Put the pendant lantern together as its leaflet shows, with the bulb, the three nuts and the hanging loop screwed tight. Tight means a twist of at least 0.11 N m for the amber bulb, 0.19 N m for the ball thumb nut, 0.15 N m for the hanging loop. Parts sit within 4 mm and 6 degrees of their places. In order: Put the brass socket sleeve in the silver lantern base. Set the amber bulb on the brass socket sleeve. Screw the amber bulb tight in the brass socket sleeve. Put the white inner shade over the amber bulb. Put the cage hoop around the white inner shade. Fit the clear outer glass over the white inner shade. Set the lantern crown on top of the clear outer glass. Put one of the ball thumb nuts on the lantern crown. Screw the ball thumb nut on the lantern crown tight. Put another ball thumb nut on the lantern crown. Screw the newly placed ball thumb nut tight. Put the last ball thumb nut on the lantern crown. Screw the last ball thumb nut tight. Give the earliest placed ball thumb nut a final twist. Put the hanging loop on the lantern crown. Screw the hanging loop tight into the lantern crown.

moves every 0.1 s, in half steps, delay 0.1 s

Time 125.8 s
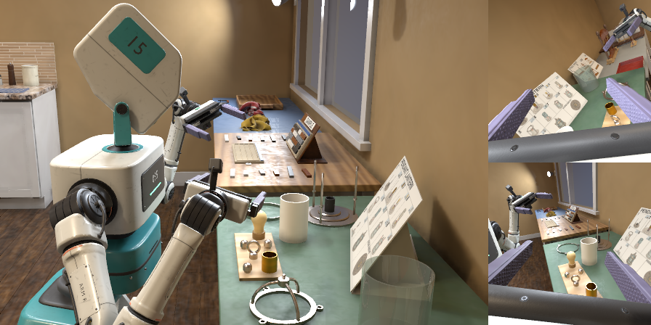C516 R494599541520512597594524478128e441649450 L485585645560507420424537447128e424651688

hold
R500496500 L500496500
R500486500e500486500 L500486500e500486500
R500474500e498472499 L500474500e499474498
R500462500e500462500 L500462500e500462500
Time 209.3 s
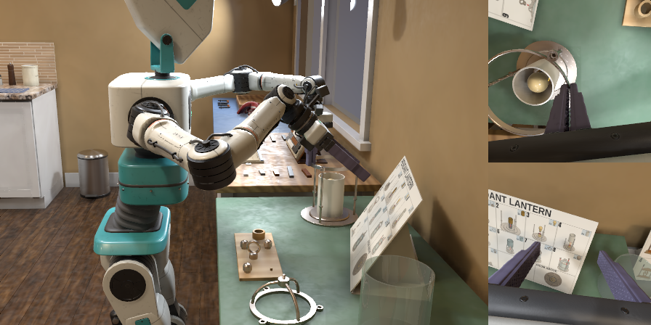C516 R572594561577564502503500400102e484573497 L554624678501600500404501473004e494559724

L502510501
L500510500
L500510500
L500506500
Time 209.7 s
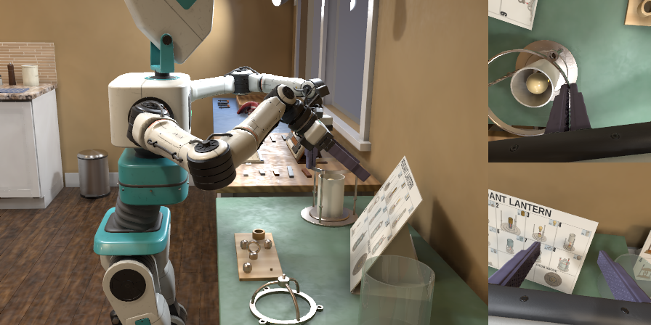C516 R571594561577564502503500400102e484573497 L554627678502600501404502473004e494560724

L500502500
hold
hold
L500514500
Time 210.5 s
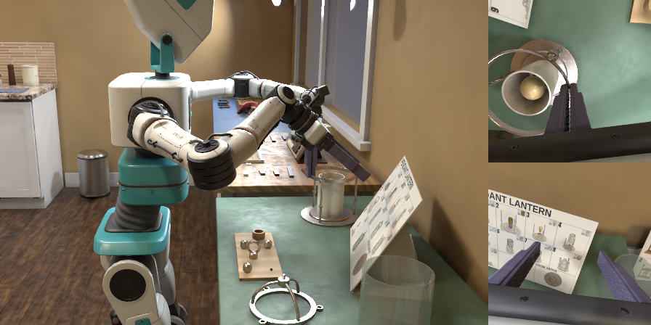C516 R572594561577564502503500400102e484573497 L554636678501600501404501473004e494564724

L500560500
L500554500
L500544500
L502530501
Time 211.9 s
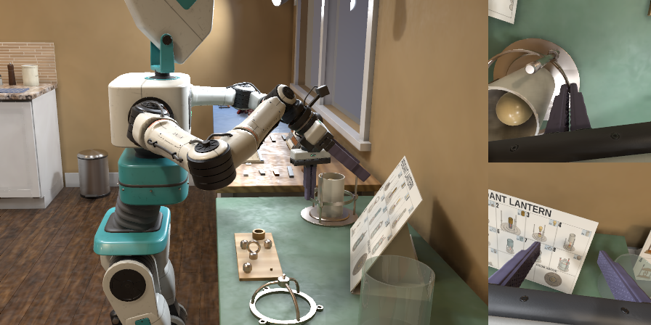C516 R572594561577564502503500400102e484573497 L554654678502600500404502472004e495573723

hold
hold
hold
hold
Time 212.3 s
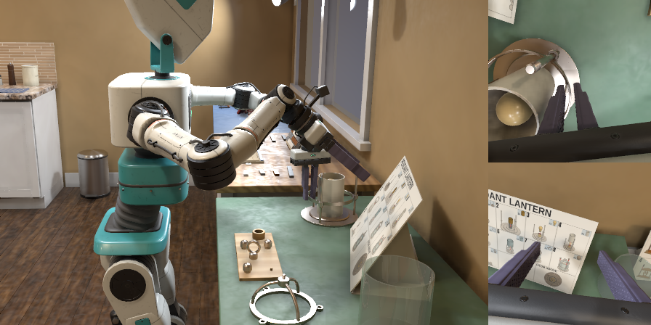C516 R571594561577564502503500400102e484573497 L554654678502600500404502472016e495573723

hold
E491501
E468505
E436510
E408514
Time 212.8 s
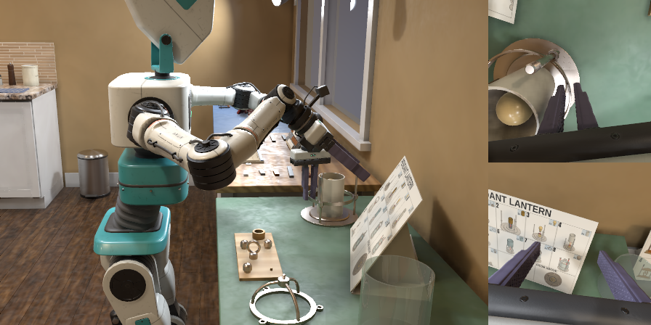C516 R571594561577564502503500400102e484573497 L554654678502600501404502472016e495573723

E396515
E405514
E432510
hold
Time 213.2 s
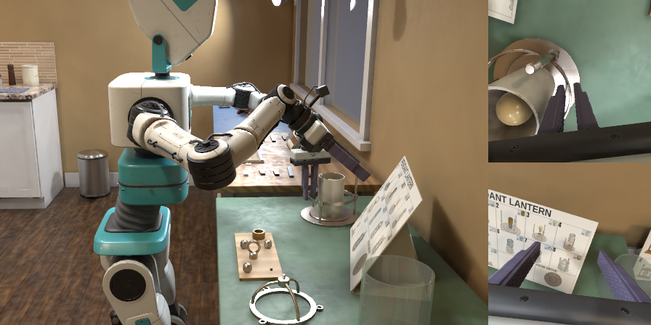C516 R571594561577564502503500400102e484573497 L554654678502600501404502472016e495573723

hold
hold
hold
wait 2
R500502498500500500460 L500498500
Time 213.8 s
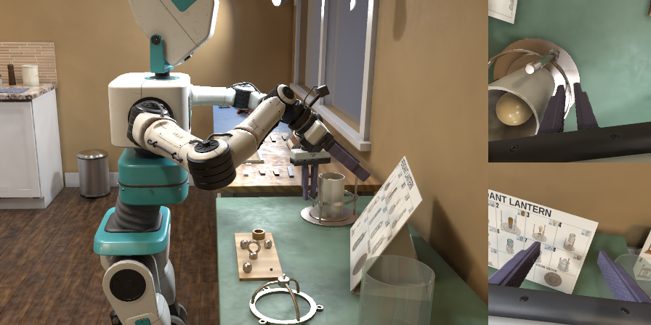C516 R571594561577564502503500400102e484573497 L554654678502600501404502472016e495573723

R504510485500500500460 L500482500
R511522471500500500460 L500462500
R517538452500498502500 L500436504502494496500
R523552435500496502460 L501416510501486492500e490456517
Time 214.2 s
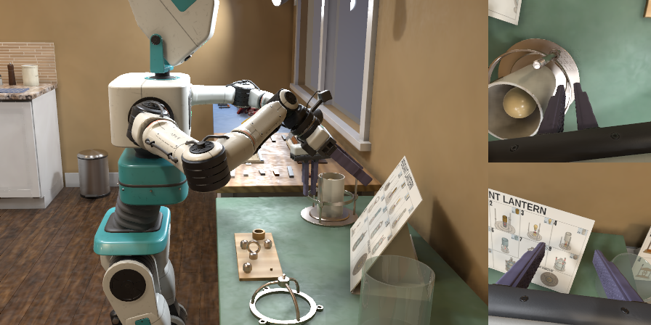C516 R573598556576565502503500400074e481574496 L554649678502600501404503472016e495571724

R525558425500496502465 L504404518500474486500e481448526
R525560421 L505402526500462480500
R525562421500496502500 L506412532497456474500
R527562422 L504424534495452470500
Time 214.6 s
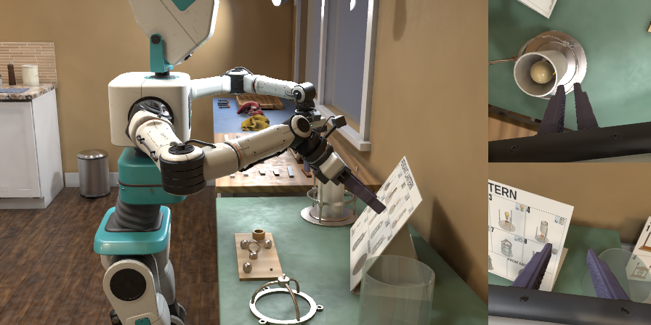C516 R579611540575566504505500400051e471574490 L555627683516599503414515451016e490561730

R526558427500498500500 L506434534492450469500
R521554435498498500500 L506442534490450469500
R513546458498498502500 L506450534486452469500
R506536483 L506454536484454468500
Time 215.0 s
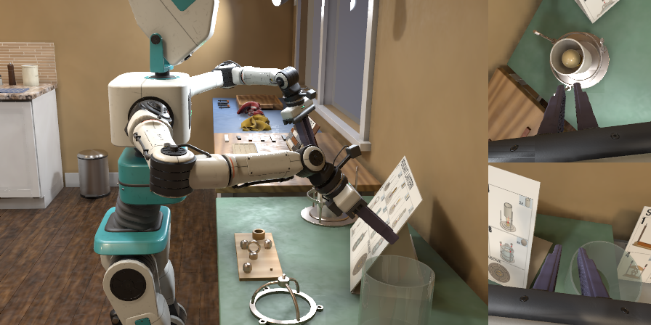C516 R584624524574567506508500400028e466574489 L556613690538592506444528422016e480556740

R502520498500500500500 L506458536482454466500
L504458534478456466500
L504460534476458467500
R498500500 L504462534474460467500
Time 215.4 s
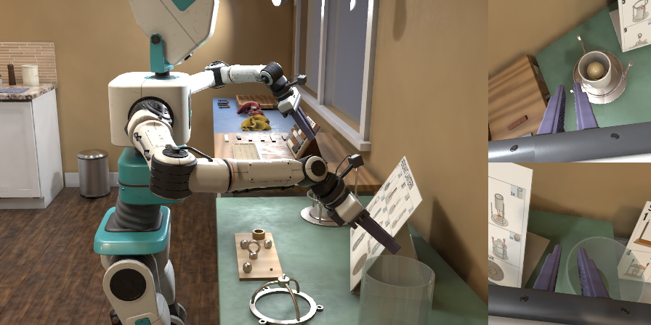C516 R584627523574567506508500400028e466575489 L557603698558581509482524405016e470557747

L504464532474464467500
L503466530474468471500
L503476522479476478500
L502486514488486485500
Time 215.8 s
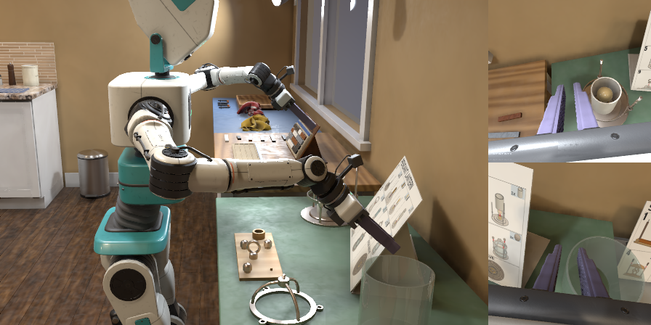C516 R584627523574567506508500400028e466575489 L558595705573568512512505401016e461560752

L501494506495494493500
L500498502
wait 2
R502502500
R502506500
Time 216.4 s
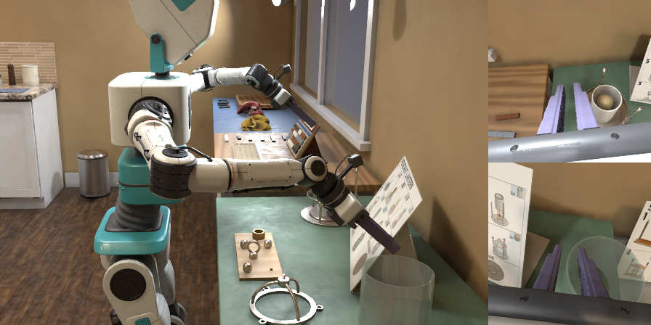C516 R584627523574567506508500400028e466575489 L558594706575565513516501401016e458561754

R502512500
R502512500
R502510500
R502510500
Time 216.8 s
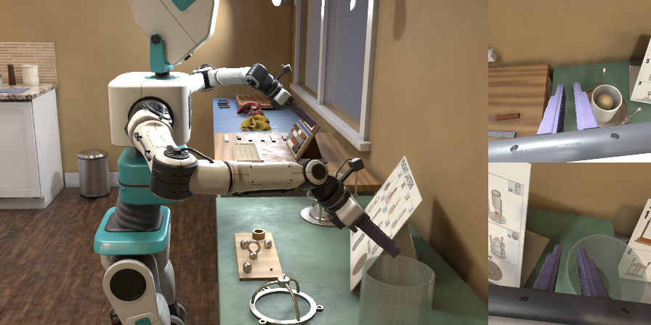C516 R585629523574567506508500400028e467576489 L558594706575565513516501401016e458561754

R502512500
R500512500
R500512500
R500510500
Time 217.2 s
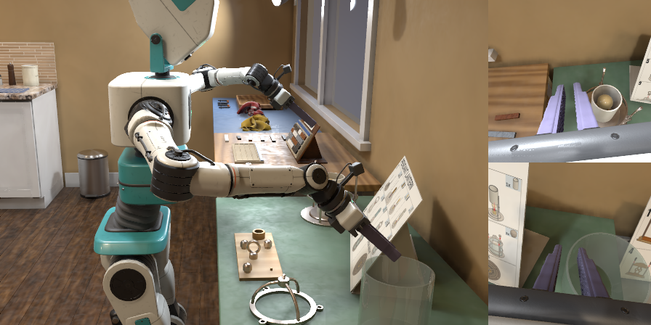C516 R585632523574567506508500400028e467577489 L558594706575565513516501401016e458561754

R500510500
R500512500
R500512500
R500510500
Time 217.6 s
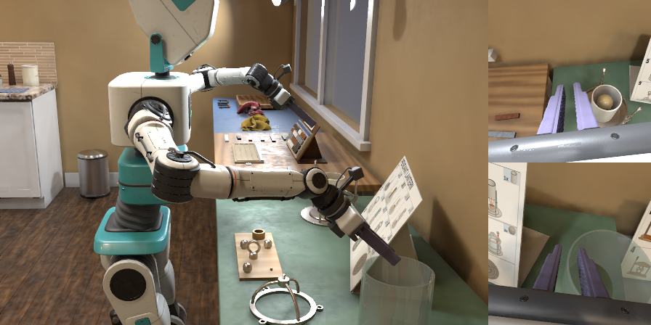C516 R585635523574567506508500400028e467577489 L558594706575565513516501401016e458561754

R500510500
R500512500
R500512500
R500510500
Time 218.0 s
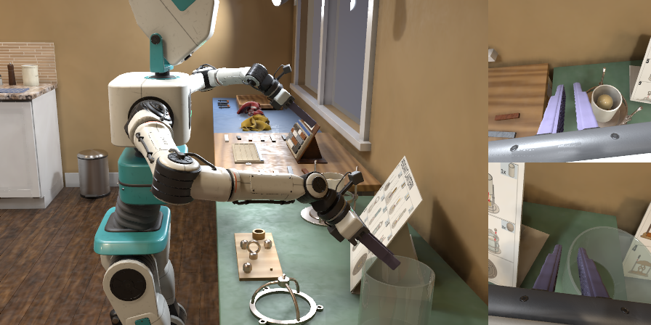C516 R585637523574567506508500400028e467578490 L558594706575565513516501401016e458561754

R500506500
hold
hold
R500500500500500500472
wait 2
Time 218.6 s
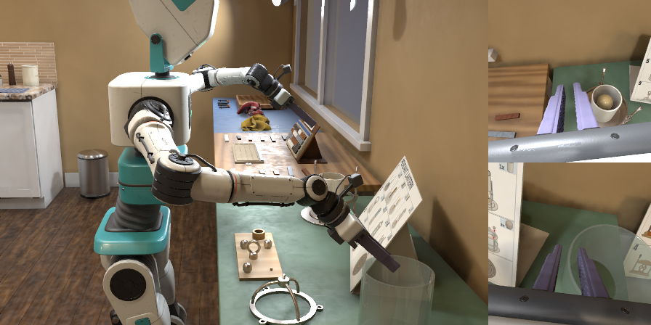C516 R585638523574567506508500400028e468578490 L558594706575565513516501401016e458561754

hold
hold
hold
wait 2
R500482500 L500500514
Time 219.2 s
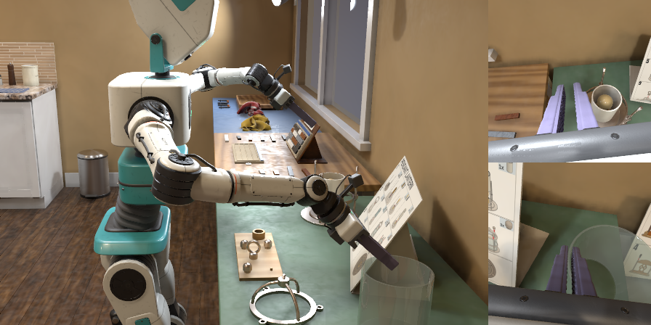C516 R585638523574567506508500400008e468578490 L558594706575565513516501401016e458561754

R500460500 L497500530
R502424500 L494498551
R500402502 L492498569
R499390508498498496500 L489500582
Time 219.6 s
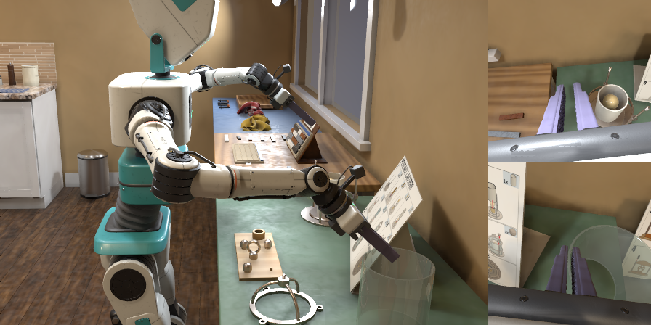C516 R585631523573568507508502400008e467576489 L558594713575565513516501401016e453562756

R500388514498496496500 L490500586
R498390520 L491500580
R497392529498494496500 L494500569
R496396539498492496500e521482506 L494500551
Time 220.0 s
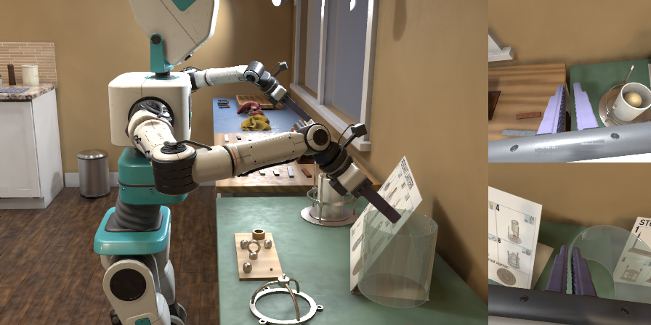C516 R584608526573568508509502400008e468573489 L556594731575565513516501401016e441564759

R495400547498492496500 L496500533
R493406559498490496500 L498500516
R492414571498486496500 L499500506
R489424582498484496500
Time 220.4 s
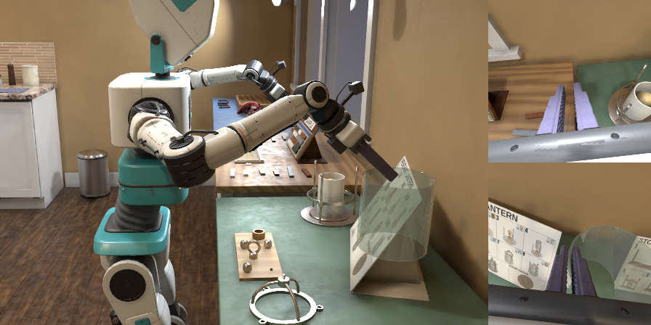C516 R583587536573568512515502401008e475569492 L555594738575565513516501401016e437565759

R488434588498484496500
R487446594498484496500
R485456600498484498500
R486466604498482498500e544482535
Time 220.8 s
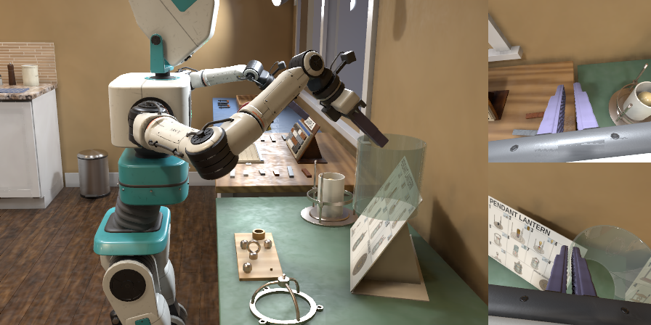C516 R581573556571567520526501404008e485567498 L555594739575565513516501401016e437565759

R484474605498482496500
R482482605498482498500
R482486607498482498500
R484492609498482498500
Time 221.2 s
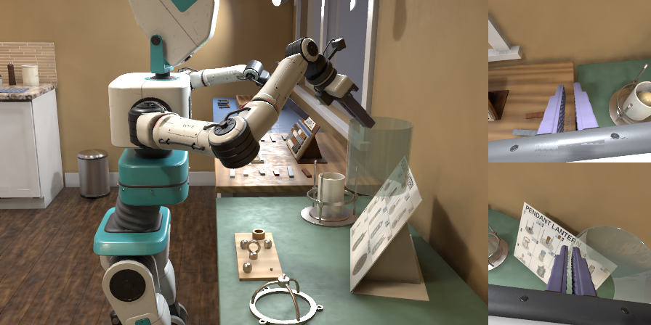C516 R577568579568567530539501408008e496563507 L555594739575565513516501401016e437565759

R482496607498482498500
R482496607498482496500
R482496607498482496500
R482496607498482498500
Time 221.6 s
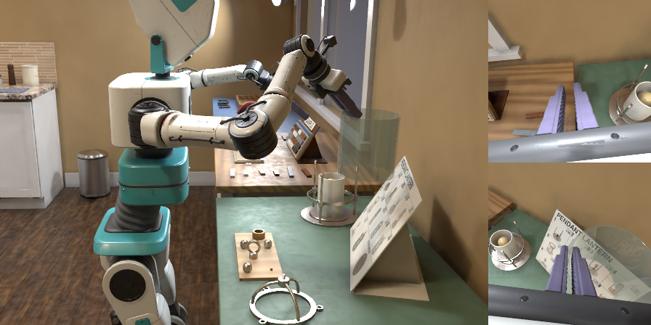C516 R574567603563567539551501414008e505562519 L555594739575565513516501401016e437565759

R482496607498482498500
R482496605498482496500
R482496605500482496500
R482496605500482498500
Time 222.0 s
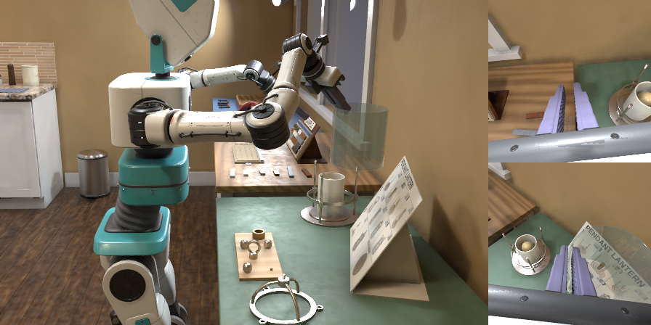C516 R570568628557567547563501422008e513560534 L555594739575565513516501401016e437565759

R482496605498482498500
R480496605498482496500
R480494605500482496500
R482494605500482496500
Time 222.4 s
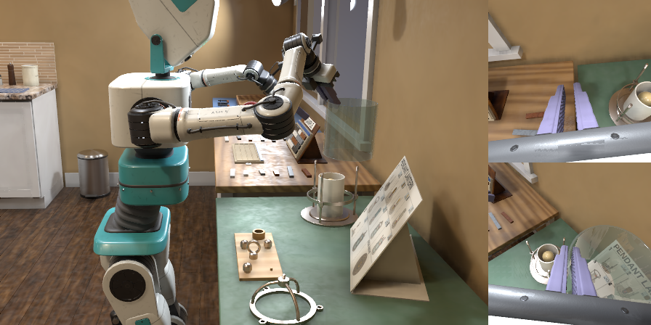C516 R567568652549567555573502432008e517558551 L555594739575565513516501401016e437565759

R482496605498482496500
R482498605498484496500
R482502603500484496500
R483520595500484496500
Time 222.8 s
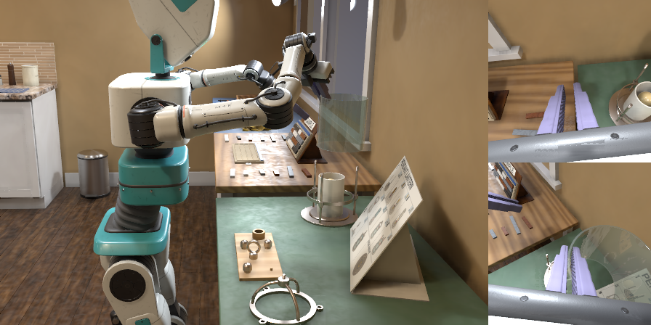C516 R563568676541568561582502443008e517556570 L555594739575565513516501401016e437565759

R485542582500486496500
R491562557500492496500
R494572531500496496500
R497560510498498498500
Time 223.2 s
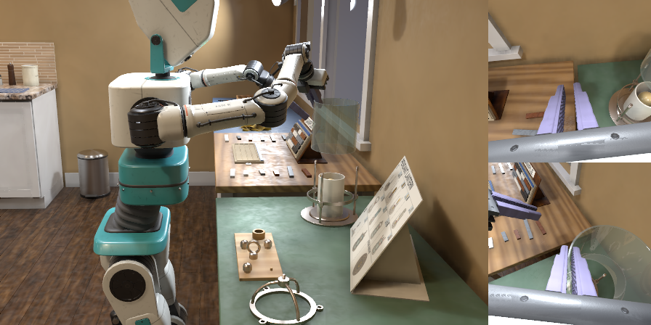C516 R560577694535567566588501452008e515560583 L555594739575565513516501401016e437565759

R500540500
R500518498
hold
hold
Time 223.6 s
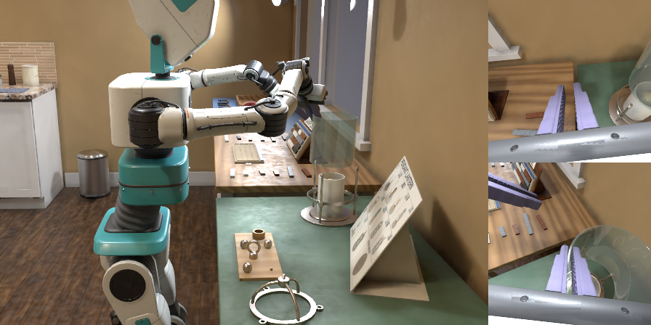C516 R559588696534567566588502453008e515565583 L555594739575565513516501401016e437565759

R500494498500500496500
hold
R500496498497500494500
hold
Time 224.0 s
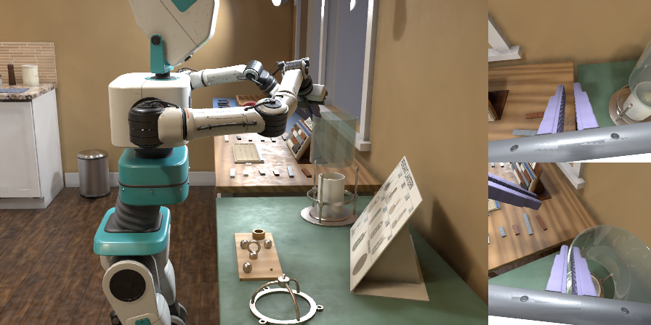C516 R560588696534567566588501453008e515565583 L555594739575565513516501401016e437565759

hold
L498498498
hold
hold
R498514498
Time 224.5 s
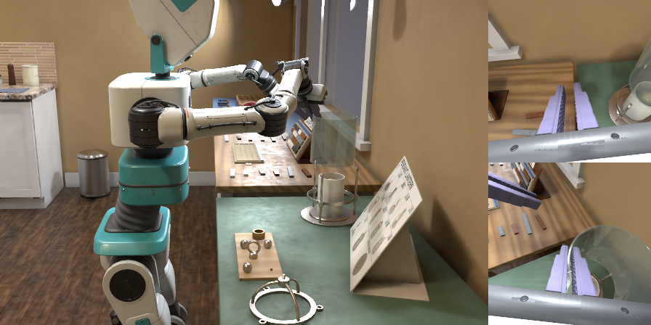C516 R560588696535567565588500453008e515565583 L555594739575565513516501401016e437565759

R496536500
R498558500498500496500
R498570498
R498578496
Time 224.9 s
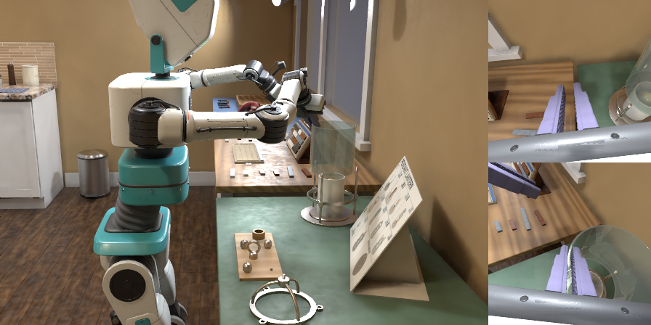C516 R559598696535567565588499453008e515570582 L555594739575565513516501401016e437565759

R500576498
R500558498
R498536498
R498514498
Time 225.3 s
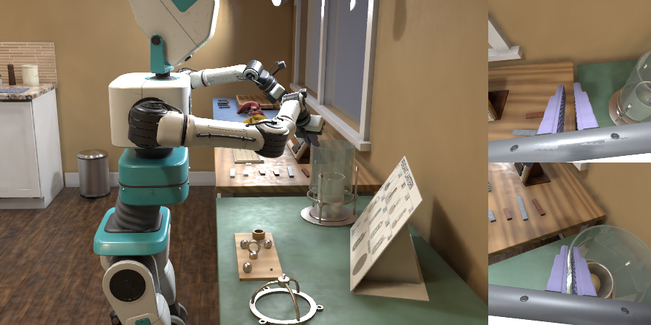C516 R559614696535567565588500453008e515579580 L555594739575565513516501401016e437565759

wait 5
R500494498
hold
R500494498500500496500
hold
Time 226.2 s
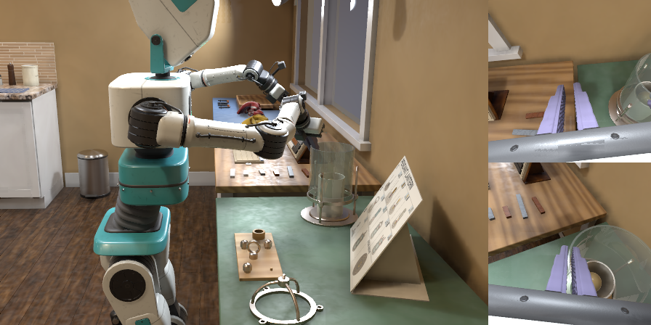C516 R559615696535567565588500453008e515580580 L555594739575565513516501401016e437565759

hold
R500502500498500498500
R500506500
R500508498
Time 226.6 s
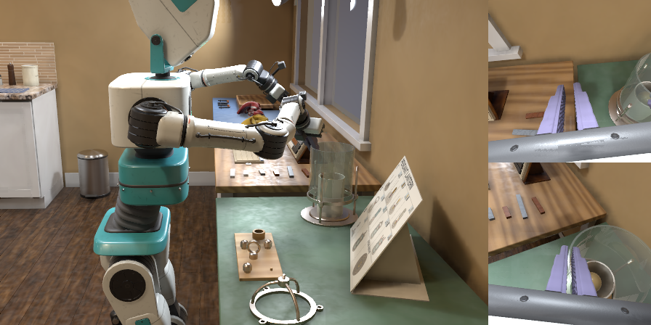C516 R559615696535567565588500453008e515580580 L555594739575565513516501401016e437565759

R500508498498500496500
R500508498
R498506500
R500506500
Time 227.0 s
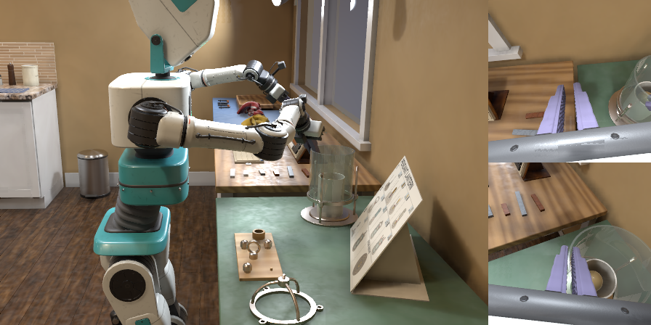C516 R559618696535568564588499453008e515581581 L555594739575565513516501401016e437565759

R500506498
hold
hold
hold
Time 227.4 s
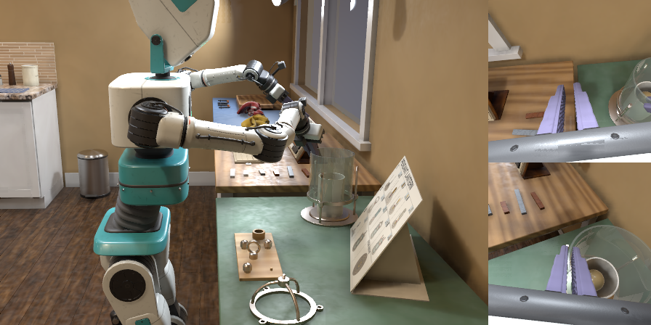C516 R559620696535568564588499453008e514582580 L555594739575565513516501401016e437565759

R500514500
R500534500
R500550498
R500552498
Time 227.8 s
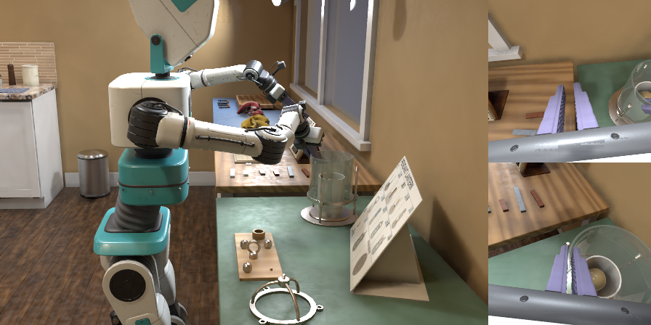C516 R559624696535568565588499453008e514584581 L555594739575565513516501401016e437565759

R500542498498500498500
R500524498
R498516498
R498514498
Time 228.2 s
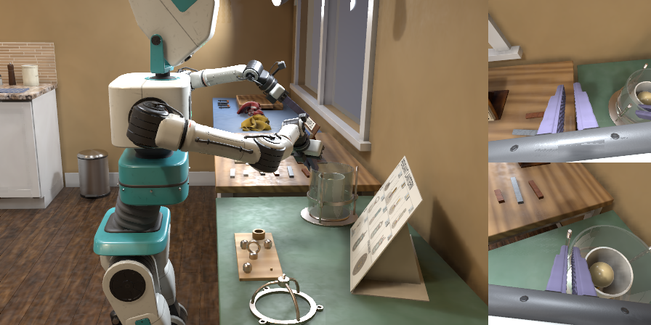C516 R559634696535568565588500453008e513589581 L555594739575565513516501401016e437565759

R500506500
hold
R500496498
hold
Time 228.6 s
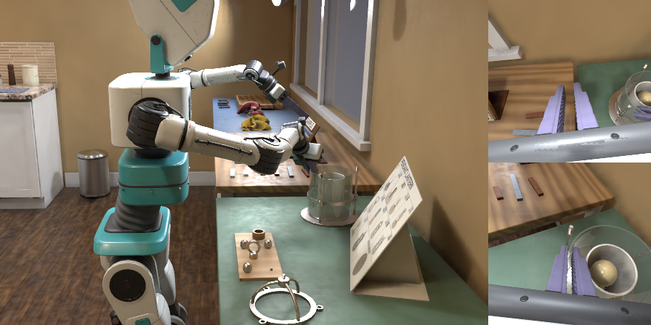C516 R559636696535568564588499453008e512590581 L555594739575565513516501401016e437565759

R500500500500500500510
R500500500500500500508
hold
hold
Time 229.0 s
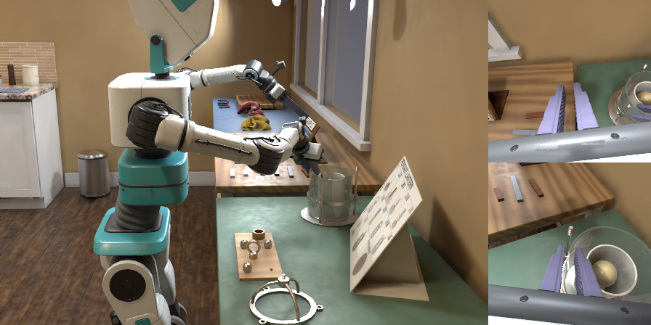C516 R559636696535568565588500453017e512590581 L555594738575565513516501401016e437565759

hold
hold
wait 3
R500502500
hold
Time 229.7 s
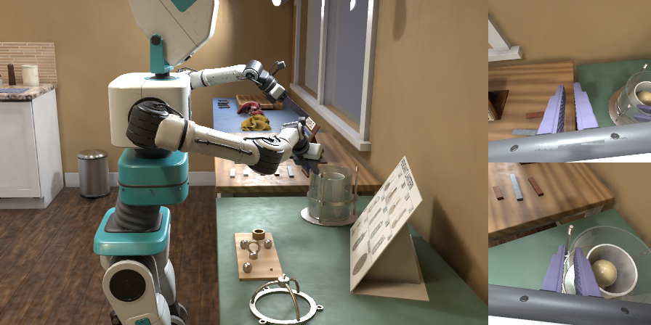C516 R559636696535568565588499453016e512590581 L555594738575565513516501401016e437565759

hold
hold
R500482500
R500460498
R499434490
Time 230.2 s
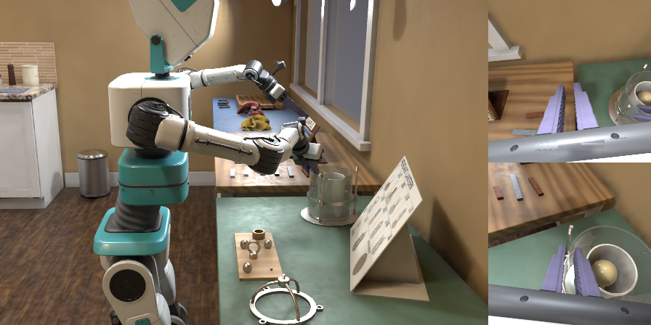C516 R559635696535568565588500453016e512590581 L555594738575565513516501401016e437565759

R495420476500500500532
R489440443498502500500
R482470414
R480492400498502502500 L500500500
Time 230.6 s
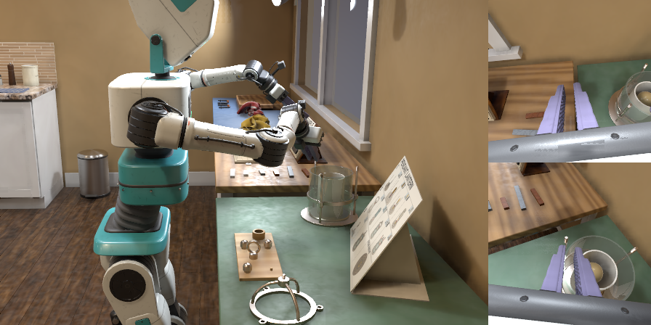C516 R558621689535568564588499452016e516583574 L555594739575565513516501401016e437565759

R480506396
R478514396
R478514394498502502500
R478514394e476500400
